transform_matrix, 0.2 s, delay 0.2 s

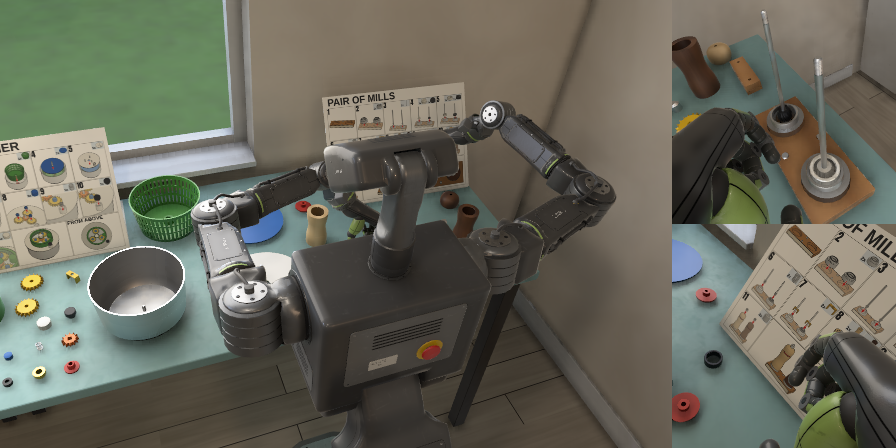R 495 -364 173, -13 27 -95, 91 41 -1, 32, tips 16 13 113, 16 77 109, 6 44 74, -10 40 66, -21 39 59. L 349 -145 72, -42 7 -90, 17 99 0, 24, tips 17 -20 106, 16 -74 108, 6 -44 74, -10 -40 66, -21 -39 59. Base. Camera -543 343 1079, 68 -30 -67, -35 -94 6
right matrix: -0.393 0.910 -0.132 0.495 0.869 0.414 0.270 -0.364 0.300 -0.009 -0.954 0.173; gripper: 0.032; thumb: 0.016 0.013 0.113; index: 0.016 0.077 0.109; middle: 0.006 0.044 0.074; ring: -0.010 0.040 0.066; little: -0.021 0.039 0.059
left matrix: -0.891 0.167 -0.423 0.349 0.149 0.986 0.074 -0.145 0.429 0.003 -0.903 0.072; gripper: 0.024; thumb: 0.017 -0.020 0.106; index: 0.016 -0.074 0.108; middle: 0.006 -0.044 0.074; ring: -0.010 -0.040 0.066; little: -0.021 -0.039 0.059
base: 0.000 0.000 0.000

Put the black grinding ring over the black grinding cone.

right matrix: 0.009 1.000 -0.003 0.514 0.935 -0.008 0.354 -0.297 0.354 -0.006 -0.935 0.117; gripper: 0.028; thumb: 0.016 0.017 0.107; index: 0.016 0.076 0.107; middle: 0.006 0.044 0.075; ring: -0.010 0.039 0.066; little: -0.021 0.039 0.060
left matrix: -0.893 0.167 -0.418 0.399 0.148 0.986 0.079 -0.084 0.426 0.008 -0.905 0.128; gripper: 0.026; thumb: 0.017 -0.019 0.106; index: 0.016 -0.075 0.107
